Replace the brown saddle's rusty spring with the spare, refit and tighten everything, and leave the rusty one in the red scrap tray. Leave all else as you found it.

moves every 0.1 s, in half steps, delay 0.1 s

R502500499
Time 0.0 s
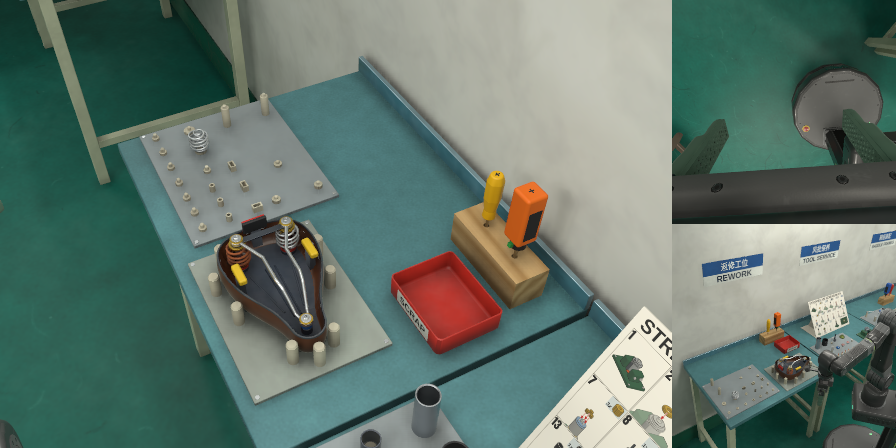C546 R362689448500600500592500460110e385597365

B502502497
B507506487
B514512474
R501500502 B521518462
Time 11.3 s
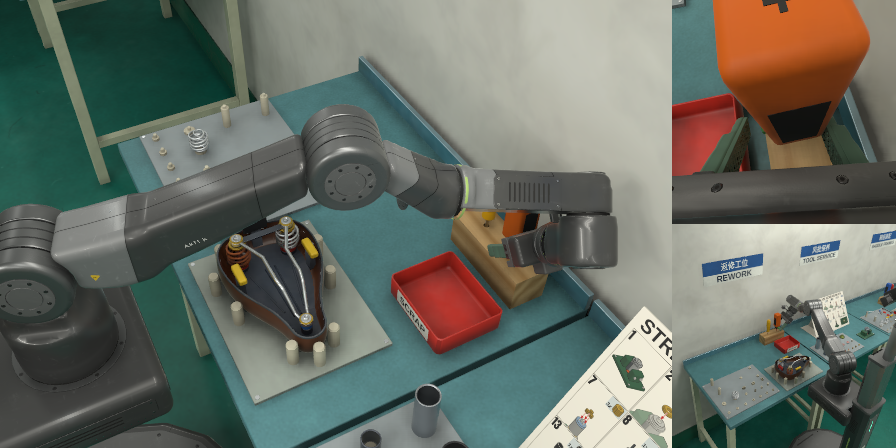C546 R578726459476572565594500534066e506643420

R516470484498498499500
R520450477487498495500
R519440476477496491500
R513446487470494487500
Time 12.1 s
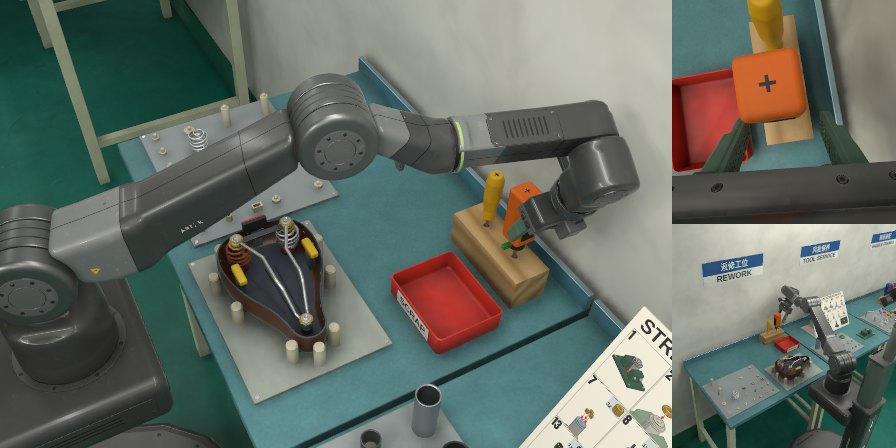C546 R583712455483591539592500539066e502636425

R492494514465494484500
R490500517465494484500
R490506517467494485500
R491506516471494485500
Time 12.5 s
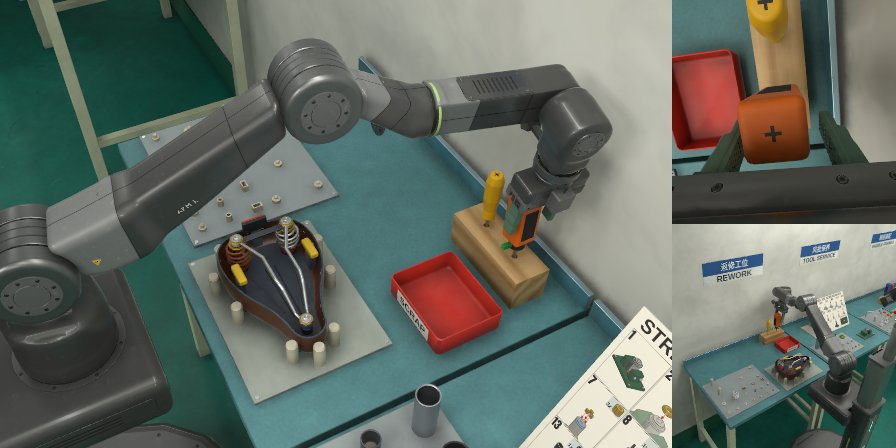C546 R582711457493599514590500543066e497629434

R493506512478496490500
R494504506488498493500
hold
hold
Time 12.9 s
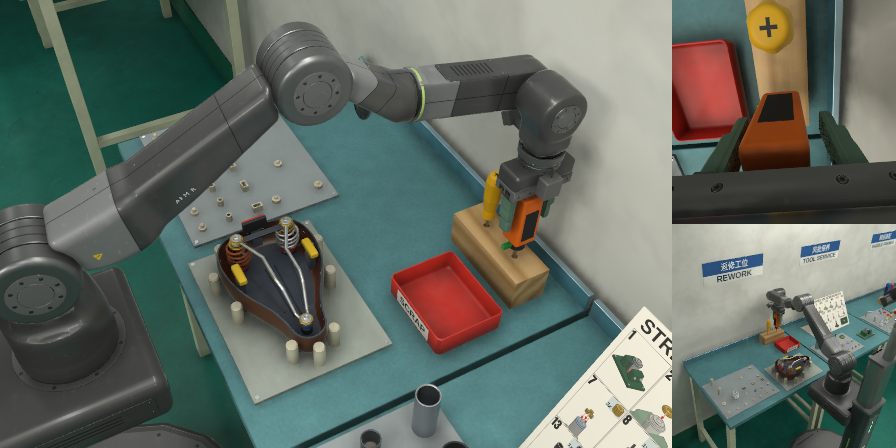C546 R581713460500600500589500546066e494627441

hold
R497498501500500500460
R497498501500500500460
R497498501500500500460
R498498499
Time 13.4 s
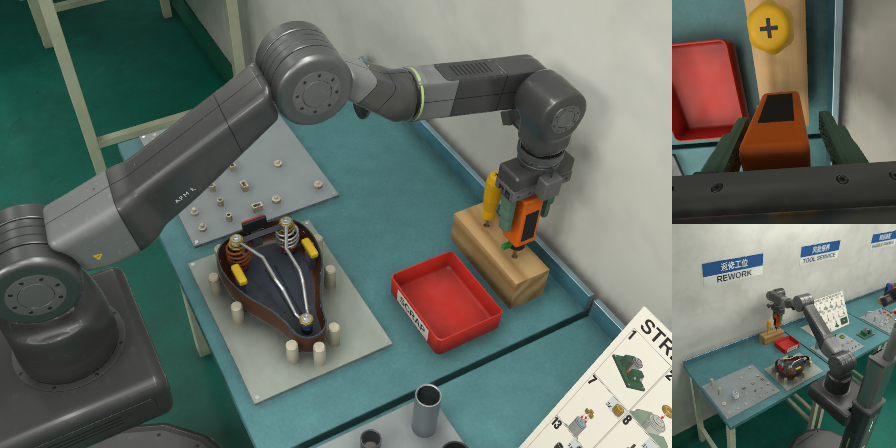C546 R581713460500600500589500546066e493627441

hold
R498498499500500500460
R498498499500500500490
R498498499500500500490
R498498499500500500490
hold
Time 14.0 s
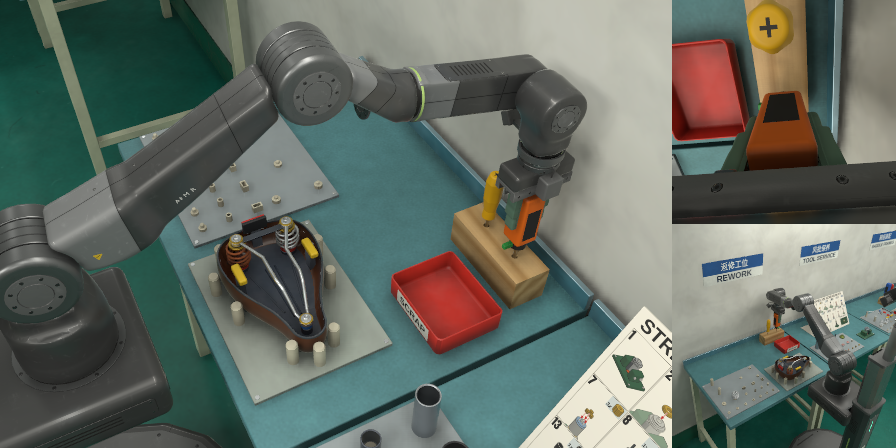C546 R581713460500600500589500546042e493627441

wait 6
R497498498
hold
hold
R498498499
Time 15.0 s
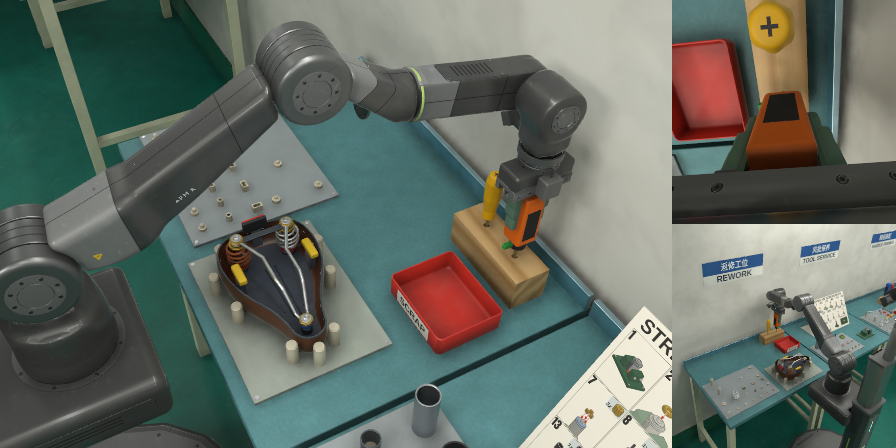C546 R581713460500600501589500546042e493627441

hold
R498490499
R498478499
R498464499498500499500
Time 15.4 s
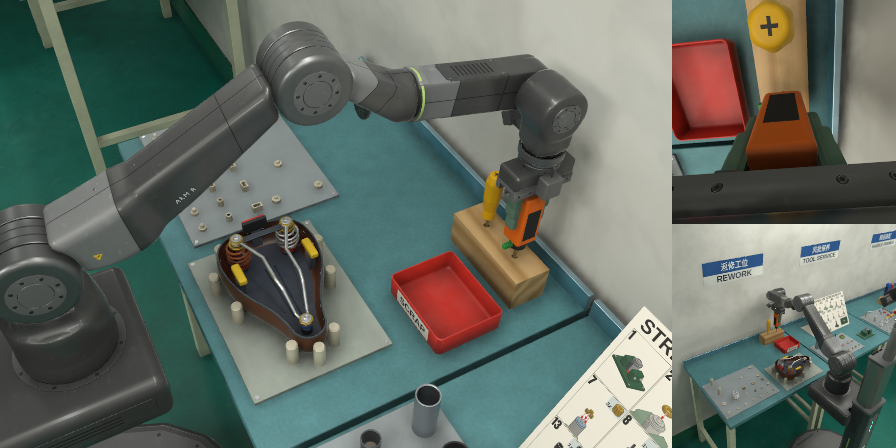C546 R581712460499600500589500546042e493627441

R498452499
R498428499
R496408500
R490396501
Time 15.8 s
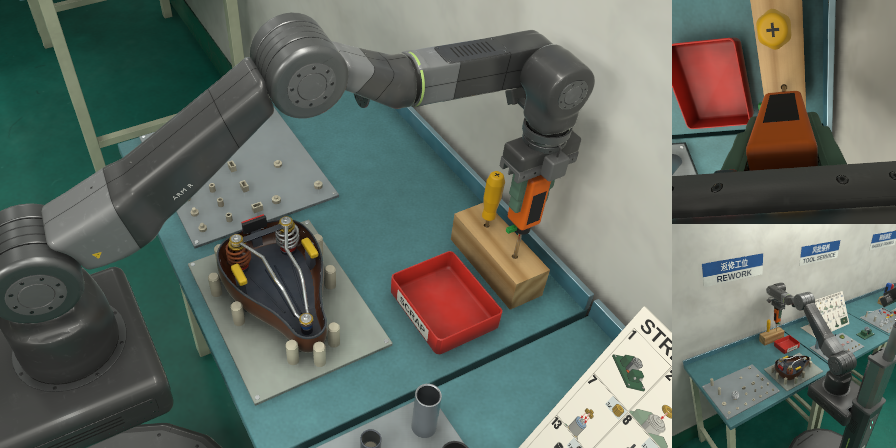C546 R581700460500600500589500546042e492624440

R480398502
R453414505
R423438508
R401464511
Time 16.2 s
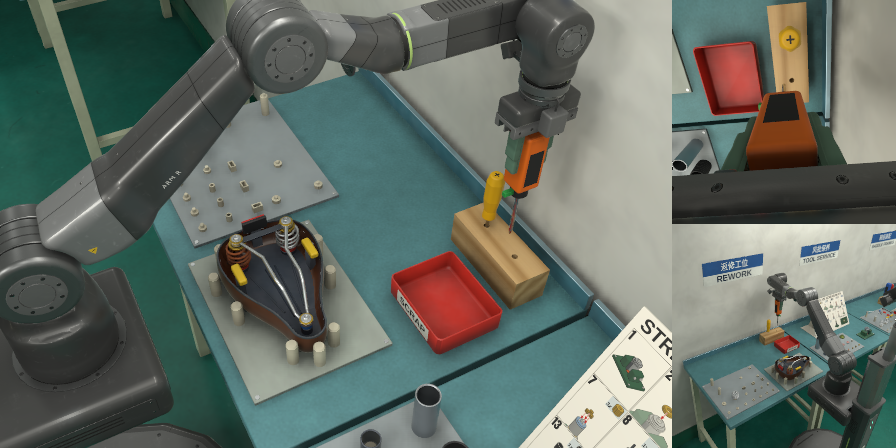C546 R574681460500600500589500545042e486613439

R393484511
R392496510
R393498511
R392496510
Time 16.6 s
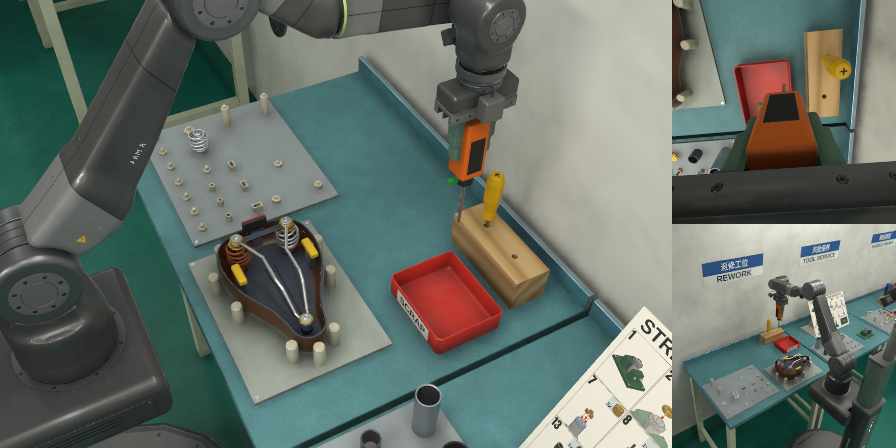C546 R551678463500600500589500546042e468594437

R392496510
R392496510
R393496511
R393496511
